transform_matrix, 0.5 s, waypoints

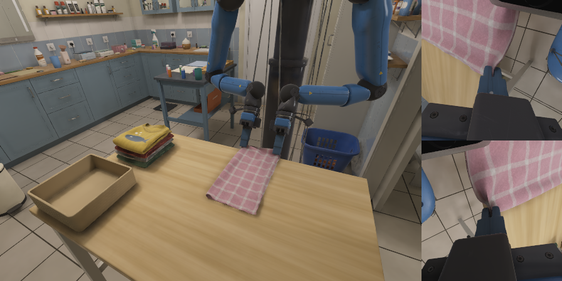R 295 -68 821, 55 0 -84, 84 0 55, 4. L 294 65 821, 54 0 -84, -84 0 -54, 3. Base. Camera 973 153 1284, -74 -41 -53, -46 89 -5
right matrix: 0.001 0.836 0.548 0.295 1.000 0.000 -0.001 -0.068 -0.001 0.548 -0.836 0.821; gripper: 0.004
left matrix: -0.003 -0.840 0.543 0.294 -1.000 0.003 -0.001 0.065 -0.001 -0.543 -0.840 0.821; gripper: 0.003
base: 0.000 0.000 0.000

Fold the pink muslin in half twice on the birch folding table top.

right matrix: -0.001 0.838 0.546 0.293 1.000 0.001 0.000 -0.067 -0.001 0.546 -0.838 0.822; gripper: 0.000
left matrix: -0.003 -0.839 0.544 0.293 -1.000 0.004 0.000 0.065 -0.002 -0.544 -0.839 0.821; gripper: 0.000
